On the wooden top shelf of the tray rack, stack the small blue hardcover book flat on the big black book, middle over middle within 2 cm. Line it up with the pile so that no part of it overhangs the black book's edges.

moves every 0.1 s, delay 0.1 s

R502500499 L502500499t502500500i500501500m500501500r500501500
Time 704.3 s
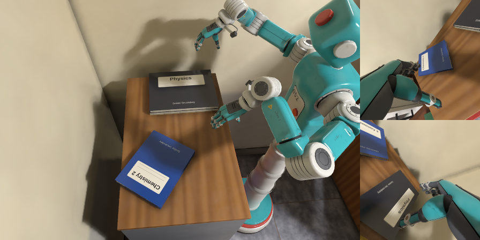C554 R524631432500600500400500491063t510492581i514569582m503570583r492570580l481569568e573626465 L534640356500600500600500509063t510508581i514431582m503430583r492430580l481431568e578626315

Lt515491500i500502500m500508500r500508500l499497498
Lt521481498i500503500
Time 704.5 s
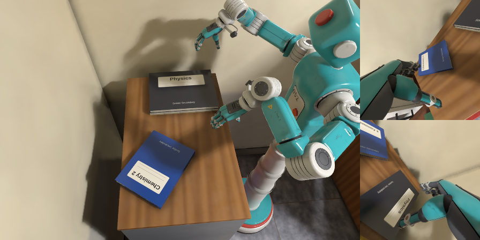C554 R524631431500600500400500491063t510492581i514569582m503570583r492570580l481569568e573626465 L534640356500600500600500509063t511507581i514431582m503431583r492430580l481431568e578626315

Lt518472498i500505500
R502499500 Lt512476497i500505500
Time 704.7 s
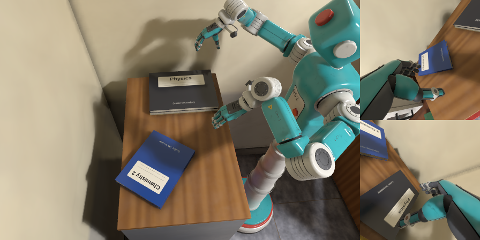C554 R524631431500600500400500491063t510492581i514569582m503570583r492570580l481569568e573626465 L534640356500600500600500509051t526496581i514434582m503437583r492437580l481430567e578626315

Lt508484497
Lt508492497
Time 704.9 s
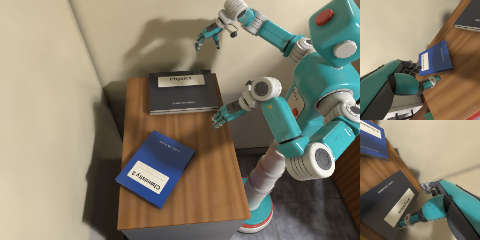C554 R524631431500600500400500491063t510492581i514569582m503570583r492570580l481569568e573626465 L534640356500600500600500509033t533480580i514437582m503438583r492438580l481429566e578626315

Lt508496497
Lt508498497
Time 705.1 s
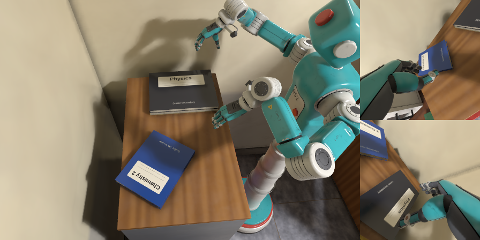C554 R524631432500600500400500491063t510492581i514569582m503570583r492570580l481569568e573626465 L534640356500600500600500509028t538476578i514438582m503438583r492438580l481429566e578626315

Lt509498496
Lt509498494
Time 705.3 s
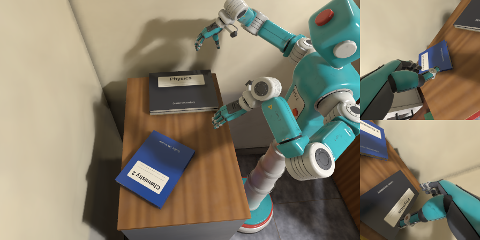C554 R524631432500600500400500491063t510492581i514569582m503570583r492570580l481569568e573626465 L534640356500600500600500509027t543475576i514438582m503438583r492438580l481429566e578626315

Lt510497493
Lt509497492
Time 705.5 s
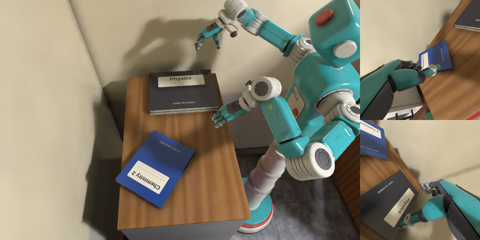C554 R524631432500600500400500491063t510492581i514569582m503570583r492570580l481569568e573626465 L534640356500600500600500509025t549473573i514438582m503438583r492438580l481429566e578626315

Lt509497492
Lt509496490
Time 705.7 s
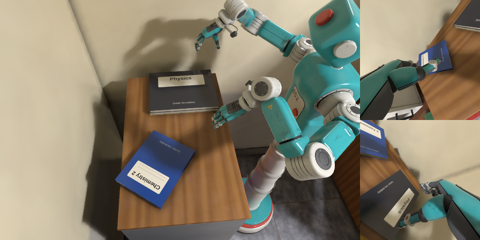C554 R524631432500600500400500491063t510492581i514569582m503570583r492570580l481569568e573626465 L534640356500600500600500509023t555471568i514438582m503438583r492438580l481428566e578626315

Lt510495487
L503499500t509493486
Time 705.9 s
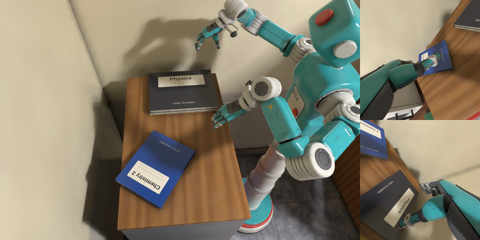C554 R524631432500600500400500491063t510492581i514569582m503570583r492570580l481569568e573626465 L534640356500600500600500509021t560469562i514438582m503438583r492438580l481428566e578626315

L503499499t507493486
L503499499t505493487
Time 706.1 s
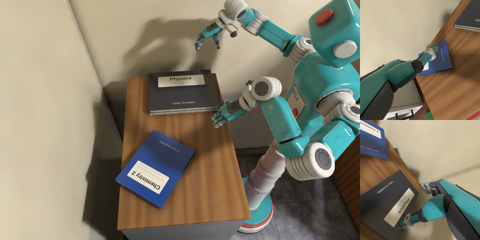C554 R524631432500600500400500491063t510492581i514569582m503570583r492570580l481569568e573626465 L534640356500600500600500509017t566465553i514438582m503438583r492438580l480428566e578626315

Lt503495490
Lt501497494
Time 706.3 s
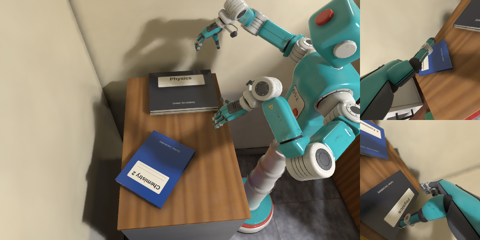C554 R524631432500600500400500491063t510492581i514569582m503570583r492570580l481569568e573626465 L534640355500600500600500509013t570461545i514438582m503438583r492438580l480428566e578626315

hold
Rt509504500i500498500m500495500r500495500l499503498
Rt520514499
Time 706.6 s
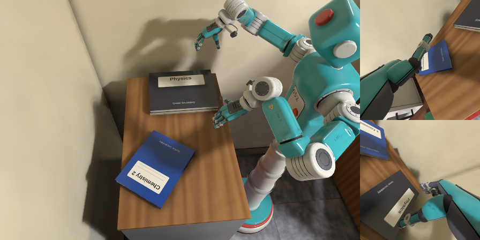C554 R524631432500600500400500491063t510492581i514569582m503570583r492570580l481569568e573626465 L534640355500600500600500509011t570459541i514438582m503438583r492438580l480428566e578626315

Rt520524498i500497500
Rt514528498i500497500
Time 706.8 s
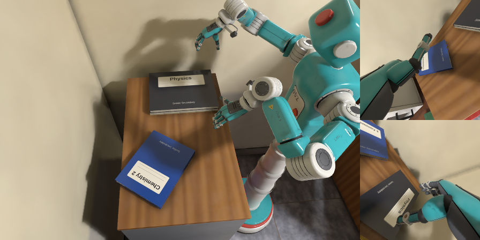C554 R524631432500600500400500491060t518497582i514567582m503566583r492566580l481570567e573626465 L534640356500600500600500509011t570459541i514438582m503438583r492438580l480428566e578626315

Rt509520498
Rt508512497
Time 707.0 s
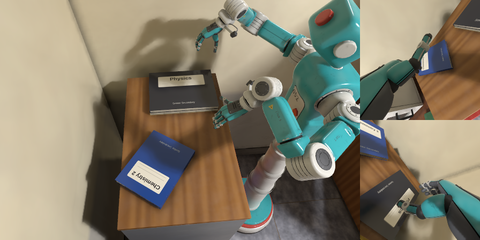C554 R524631432500600500400500491042t530513581i514566582m503565583r492565580l481571566e573626465 L534640356500600500600500509011t570459541i514438582m503438583r492438580l480428566e578626315

Rt508505497
Rt508503496
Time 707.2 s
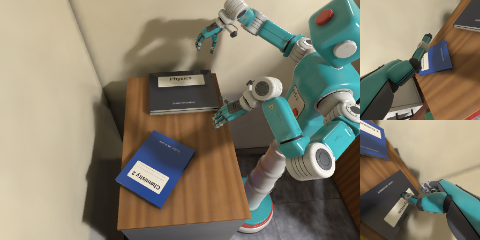C554 R524631432500600500400500491032t535523579i514564582m503565583r492565580l481571566e573626465 L534640356500600500600500509011t570459541i514438582m503438583r492438580l480428566e578626315

Rt509502495
Rt510502494
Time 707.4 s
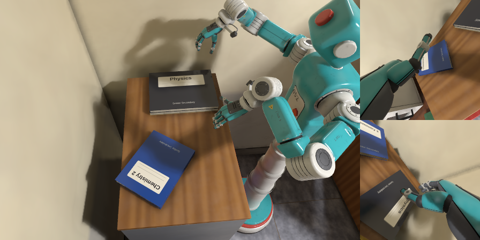C554 R524631432500600500400500491030t540525577i514564582m503565583r492565580l481571566e573626465 L534640356500600500600500509011t570459541i514438582m503438583r492438580l480428566e578626315

Rt510502494
Rt509502493
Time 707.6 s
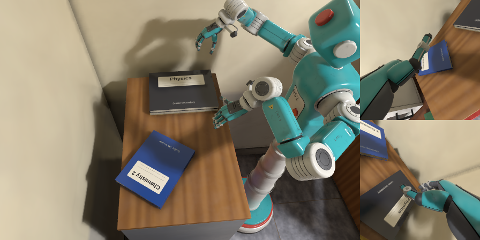C554 R524631432500600500400500491029t546526574i514564582m503565583r492565580l481571566e573626465 L534640356500600500600500509011t570459541i514438582m503438583r492438580l480428566e578626315

Rt509503492
Rt510505489
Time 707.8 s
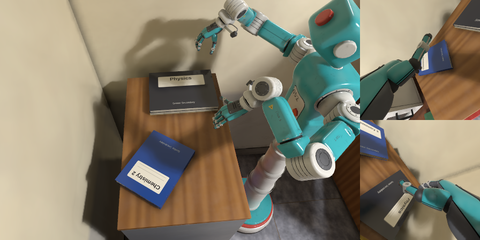C554 R524631432500600500400500491027t552528570i514564582m503565583r492565580l481571566e573626465 L534640356500600500600500509011t570459541i514438582m503438583r492438580l480428566e578626315

Rt510506487
Rt509507486
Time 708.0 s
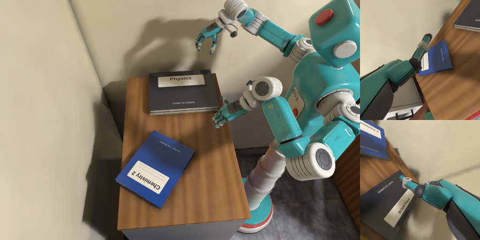C554 R524631432500600500400500491025t558530564i514564582m503565583r492565580l481572566e573626465 L534640356500600500600500509011t570459541i514438582m503438583r492438580l480428566e578626315

R503499499t507507486
Rt505506487
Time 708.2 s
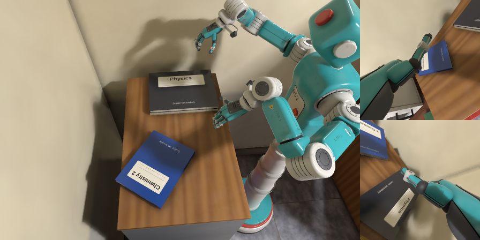C554 R524631432500600500400500491021t564534556i514564582m503565583r492565580l480572566e573626465 L534640356500600500600500509011t570459541i514438582m503438583r492438580l480428566e578626315

Rt503505489
hold
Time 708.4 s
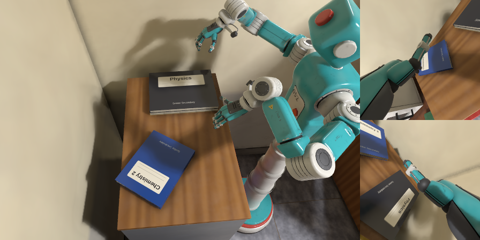C554 R525631431500600500400500491017t568538547i514564582m503565583r492565580l480572566e573626465 L534640356500600500600500509011t570459541i514438582m503438583r492438580l480428566e578626315

Rt501502497
hold
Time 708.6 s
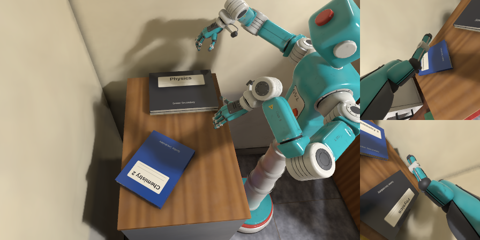C554 R525631431500600500400500492014t570540541i514564582m503565583r492565580l480572566e573626465 L534640356500600500600500509011t570459541i514438582m503438583r492438580l480428566e578626315

R497501494499499502500 L496500494501499502500
R488503486497499506500 L488500485501498506500
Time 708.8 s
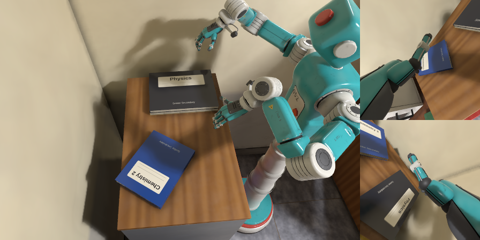C554 R525631431500600500400500492014t570541541i514564582m503565583r492565580l480572566e573626465 L534640356500600500600500509011t570459541i514438582m503438583r492438580l480428566e578626315

R475505474494498510500 L476500472502495510500
R464508463491496514500 L465500461504493514500
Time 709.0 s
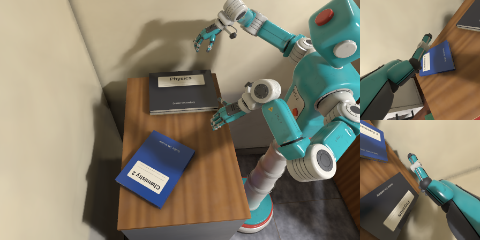C554 R522632429496600498401496491014t570541541i514564582m503565583r492565580l480572566e572627464 L531640353496600501599503510011t570459541i514438582m503438583r492438580l480428566e579626314

R458510457490496516500 L458501454504493517500
R456510455490496517500 L456501451504492519500
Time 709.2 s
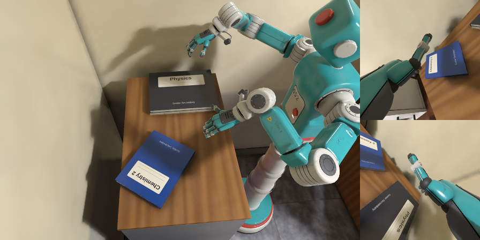C554 R514633421487599491402486489014t570541541i514564582m503565583r492565580l480572566e568629460 L524640345487599503598512515011t570459541i514438582m503438583r492438580l480428566e581629311

R456510456490496518500 L457501452504492519500
R457510457489496518500 L458501454504492518500
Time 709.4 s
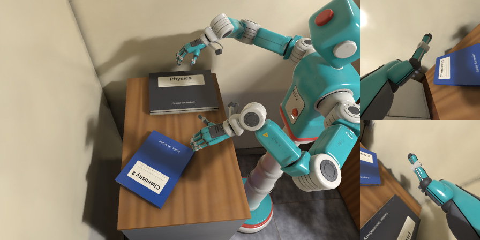C554 R504636412476596484404474487013t570541541i514564582m503565583r492565580l480572566e564631454 L514640335474596505595525521011t570459541i514438582m503438583r492438580l480428566e583631310

R458510459490496516500 L460501457503493516500
R460510461491496515500 L461500460503494515500
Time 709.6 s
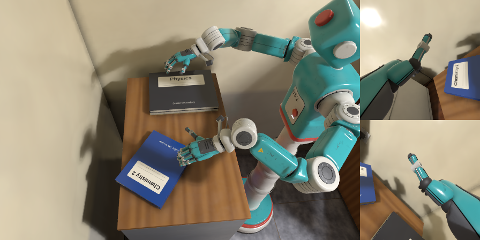C554 R494638402465590476409461487013t570541541i514564582m503565583r492565580l480572566e561634447 L504641325461592506589536527011t570459541i514438582m503438583r492438580l480428566e582633310

R467508468493497513500 L467500466503495513500
R476506477494498509500 L477500475502496510500
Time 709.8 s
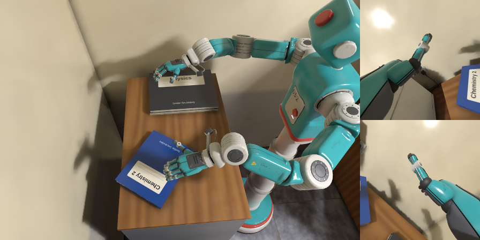C554 R485640393457585469414451487013t570541541i514564582m503565583r492565580l480572566e558635437 L495641316452587506584544532011t570459541i514438582m503438583r492438580l480428566e579634313

R488503487496499506500 L488499487501497506500
L498499497
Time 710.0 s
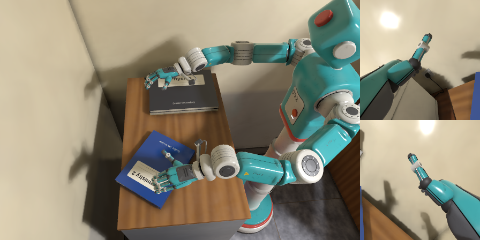C554 R478641387452580464417445488013t570541541i514564582m503565583r492565580l480572566e557635428 L489641309445583506579550535011t570459541i514438582m503438583r492438580l480428566e576634317

hold
R506499503500500500500
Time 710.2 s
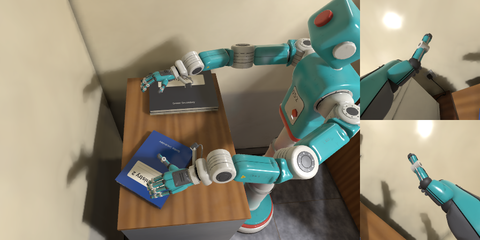C554 R477641386450578463419443488013t570541541i514564582m503565583r492565580l480572566e557634425 L487641307444582505578551536011t570459541i514438582m503438583r492438580l480428566e574633319

hold
R505500501
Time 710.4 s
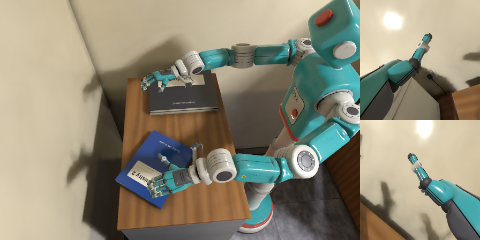C554 R477641386450578463419443488013t570541541i514564582m503565583r492565580l480572566e557634425 L487641308443582505578551536011t570459541i514438582m503438583r492438580l480428566e574633319

hold
hold
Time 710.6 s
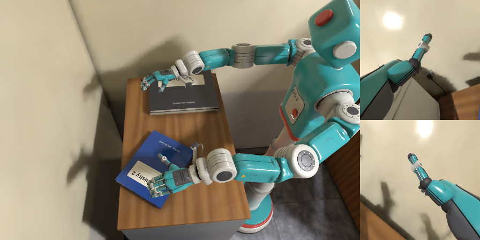C554 R477641386450578463419443488013t570541541i514564582m503565583r492565580l480572566e557634425 L487641308444582505578551536011t570459541i514438582m503438583r492438580l480428566e574633319

R505501502 L504501503
R505506502e500504497 L504505503e497506504
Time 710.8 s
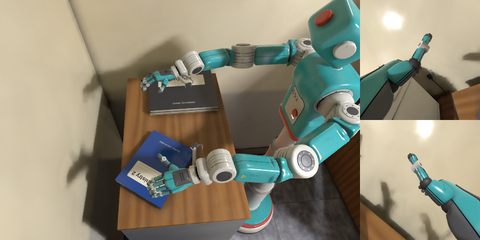C554 R477641386450578463419443488013t570541541i514564582m503565583r492565580l480572566e557634425 L487641308444582505578551536011t570459541i514438582m503438583r492438580l480428566e574633319

R505512502e500510498 L504511503e497514505
R505517502e499516499 L504517503e496522505
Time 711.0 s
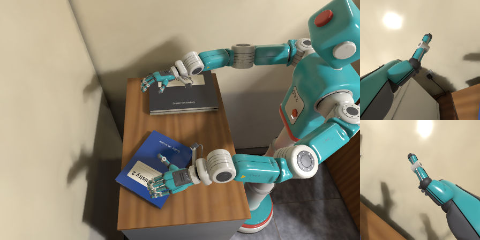C554 R477643386450578463419443488013t570541541i514564582m503565583r492565580l480572566e557635425 L487642308444582505578551536011t570459541i514438582m503438583r492438580l480428566e574634319

R505522501e499521500 L504522503e496527505
R505527502e499524500 L504527503e496531504
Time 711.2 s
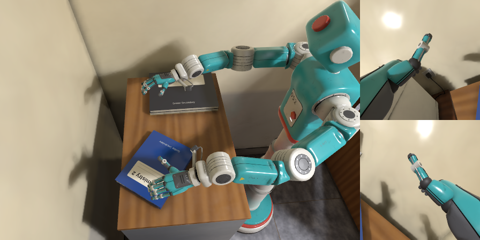C554 R477646386450578463419443488013t570541541i514564582m503565583r492565580l480572566e557638425 L487646308444582505578551536011t570459541i514438582m503438583r492438580l480428566e574639320

R505527502e499524501 L504527503e496529504
R506525502e499523500 L503525503e496526504
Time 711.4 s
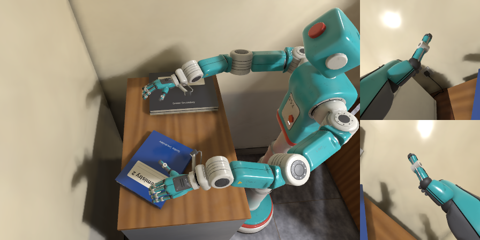C554 R477652386450578463419443488013t570541541i514564582m503565583r492565580l480572566e557643426 L487652308444582505578551536011t570459541i514438582m503438583r492438580l480428566e574646320

R506523502e499522500 L503522503e496524504
R505522502e499521499 L504521502e496524504
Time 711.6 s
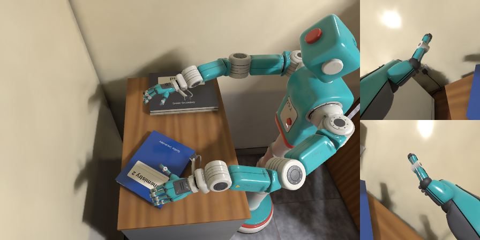C554 R477658386450578463419443488013t570541541i514564582m503565583r492565580l480572566e556648427 L487657308444582505578551536011t570459541i514438582m503438583r492438580l480428566e573651320

R505521502e499521498 L504521502e497524504
R505518501e499518498 L504518502e496520504
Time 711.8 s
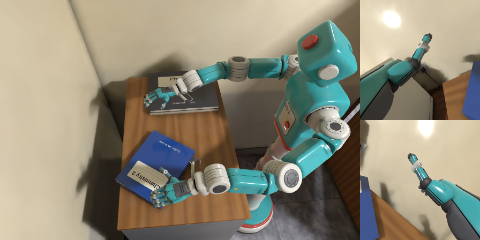C554 R477663386450579463419443488013t570541541i514564582m503565583r492565580l480572566e556653427 L487662308444582505578551536011t570459541i514438582m503438583r492438580l480428566e573657320

R505515501e499516498 L503515502e497516503
R505517502e499518498 L503517502e496519503
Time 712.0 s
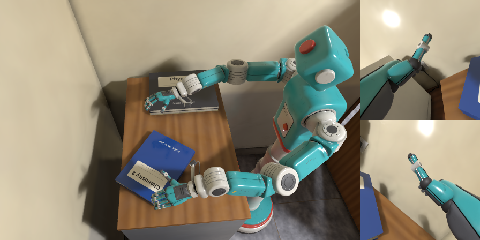C554 R477667386450578463419443489013t570541541i514564582m503565583r492565580l480572566e556657428 L487666308444582505578551536011t570459541i514438582m503438583r492438580l480428566e573662320

R505521502e499521499 L504521502e496524503
R504521501e499520498 L503520503e496523504
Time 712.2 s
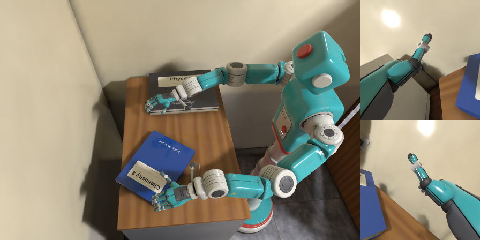C554 R477670386450578463419443488013t570541541i514564582m503565583r492565580l480572566e556660428 L487670308443582505578551536011t570459541i514438582m503438583r492438580l480428566e573666320

R504521501e499521498 L503520503e496523504
R504520502e499520499 L503519502e496522503
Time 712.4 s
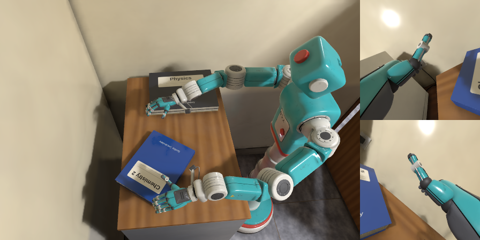C554 R477675386450578463419443488013t570541541i514564582m503565583r492565580l480572566e555665429 L487675308444582505578551536011t570459541i514438582m503438583r492438580l480428566e573671320

R505521502e498521500 L503520502e496523503
R505520502e498522500 L503520502e496524504
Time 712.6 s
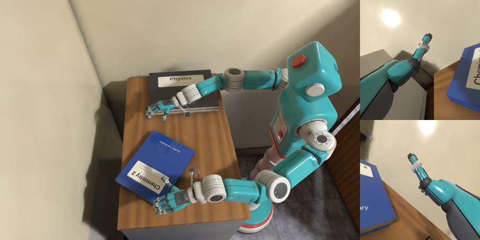C554 R477679386450578463419443488013t570541541i514564582m503565583r492565580l480572566e555669429 L487679308444582505578551536011t570459541i514438582m503438583r492438580l480428566e572676320

R505518501e498521499 L503518502e496523504
R504513501e498516498 L504513502e495519504
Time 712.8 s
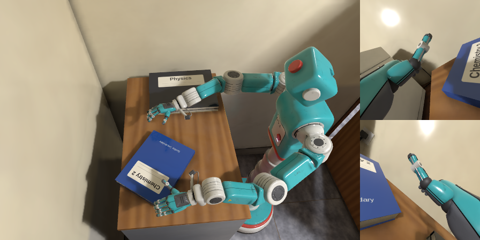C554 R477684386450578463419443488013t570541541i514564582m503565583r492565580l480572566e555674430 L487683308443582505578551536011t570459541i514438582m503438583r492438580l480428566e572682320

R504507501 L504506502e497511504
Le496503505
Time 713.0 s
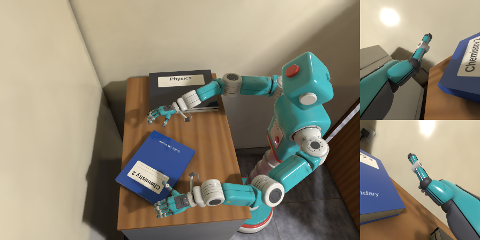C554 R477687386450578463419443488013t570541541i514564582m503565583r492565580l480572566e555677430 L487687308444582505578551536011t570459541i514438582m503438583r492438580l480428566e572687320

hold
hold
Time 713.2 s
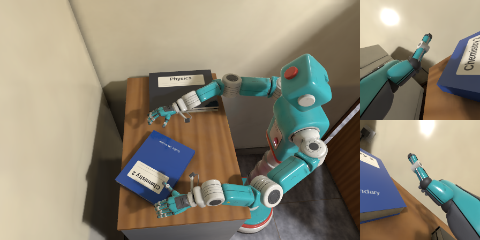C554 R477687386450578463419443488013t570541541i514564582m503565583r492565580l480572566e555678431 L488687308443582505578551536011t570459541i514438582m503438583r492438580l480428566e571688320

hold
hold
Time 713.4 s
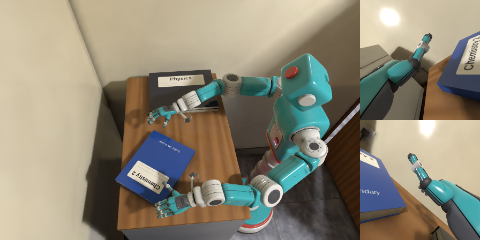C554 R477687386450578463419443488013t570541541i514564582m503565583r492565580l480572566e555678431 L488687308444582505578551536011t570459541i514438582m503438583r492438580l480428566e571688320

Le500495499
Le502492496
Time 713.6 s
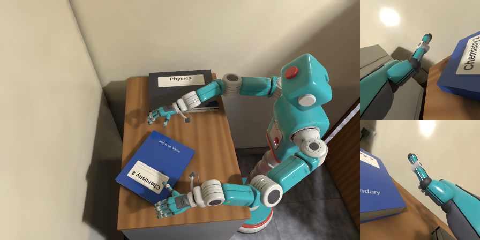C554 R477687386450578463419443488013t570541541i514564582m503565583r492565580l480572566e555678430 L488687308444582505578551536011t570459541i514438582m503438583r492438580l480428566e571688320

L503499501e502489495
Le501488496
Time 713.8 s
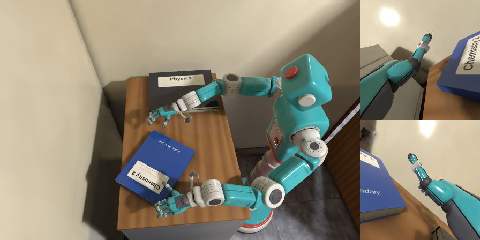C554 R477687386450578463419443488013t570541541i514564582m503565583r492565580l480572566e555678430 L488687308444582505578551536011t570459541i514438582m503438583r492438580l480428566e572687319

R504500502 Le502489497
Le501489498
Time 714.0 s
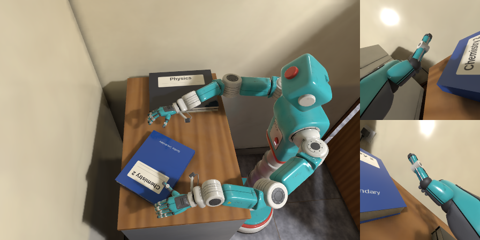C554 R477687386450578463419443488013t570541541i514564582m503565583r492565580l480572566e555678430 L488687308444582505578551536011t570459541i514438582m503438583r492438580l480428566e573684317

Le501486498
Le501486499
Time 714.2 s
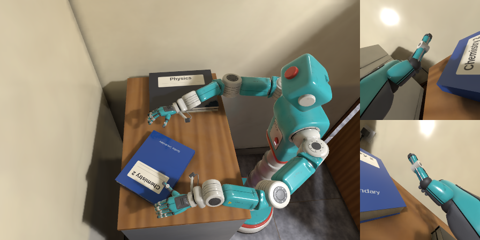C554 R477687386450578463419443488013t570541541i514564582m503565583r492565580l480572566e555678431 L487687308444582505578551536011t570459541i514438582m503438583r492438580l480428566e574682316

Le501487500
hold
